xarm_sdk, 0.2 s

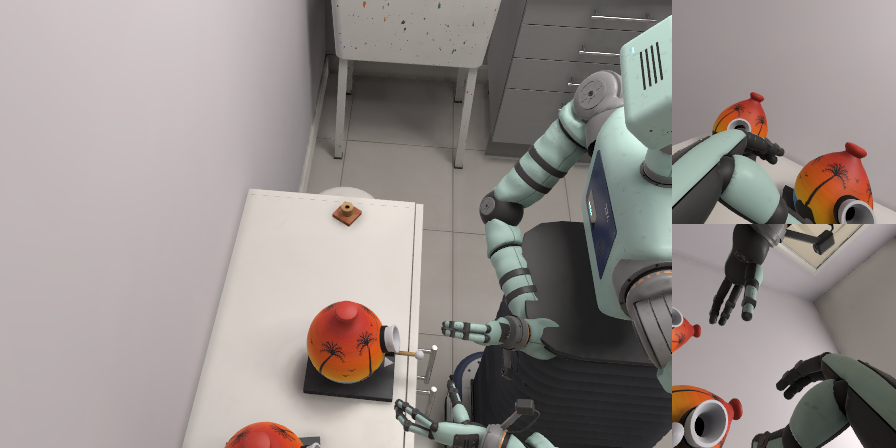R 334 147 142, 100 -9 -4, 8 47 88, 47, tips 12 9 105, 20 69 105, 6 69 106. L 373 283 148, 50 -83 -26, -87 -48 -11, 81, tips 13 10 103, 18 -89 104, 3 -89 105. Base. Camera 476 755 1188, 6 -62 -78, -100 -10 0
right.set_servo_cartesian([334.4, 147.4, 142.2, 92.6, 28.2, 86.1])
right.set_gripper_position(496)
right.move_thumb(12.4, 9.5, 104.8)
right.move_index(19.8, 69.1, 104.9)
right.move_middle(5.7, 69.1, 105.5)
left.set_servo_cartesian([373.0, 282.6, 147.6, -156.5, -73.6, -83.5])
left.set_gripper_position(850)
left.move_thumb(12.7, 10.3, 103.3)
left.move_index(17.8, -89.0, 104.3)
left.move_middle(3.4, -89.5, 105.3)
base.move(0.0, 0.0, 0.0)

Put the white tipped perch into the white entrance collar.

right.set_servo_cartesian([334.1, 143.9, 160.2, 92.0, 28.1, 85.7])
right.move_thumb(12.6, 9.4, 104.7)
right.move_index(20.3, 69.3, 105.3)
right.move_middle(5.6, 69.1, 105.5)
left.set_servo_cartesian([372.8, 282.7, 147.7, -156.5, -73.6, -83.4])
